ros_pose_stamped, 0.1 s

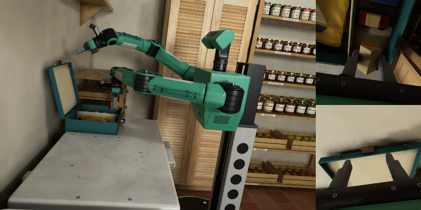R 836 -115 401, 86 0 -51, 0 -100 1, 68. L 612 -216 94, 1 0 -100, -1 -100 0, 37. Base. Camera 499 1226 473, -11 -97 -24, -99 8 11
right_pose: {position: {x: 0.8361, y: -0.1149, z: 0.4014}, orientation: {x: 0.868, y: 0.004, z: 0.497, w: 0.002}}
right_gripper: {position: 0.0683}
left_pose: {position: {x: 0.6118, y: -0.2163, z: 0.0944}, orientation: {x: -1.000, y: 0.003, z: -0.003, w: 0.001}}
left_gripper: {position: 0.0370}
base: {forward: 0.0000, left: 0.0000, turn_left: 0.000}

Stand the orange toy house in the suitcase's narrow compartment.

right_pose: {position: {x: 0.8370, y: -0.1146, z: 0.4020}, orientation: {x: 0.867, y: 0.001, z: 0.499, w: 0.002}}
left_pose: {position: {x: 0.6127, y: -0.2210, z: 0.0911}, orientation: {x: -1.000, y: 0.003, z: -0.004, w: 0.000}}
left_gripper: {position: 0.0346}
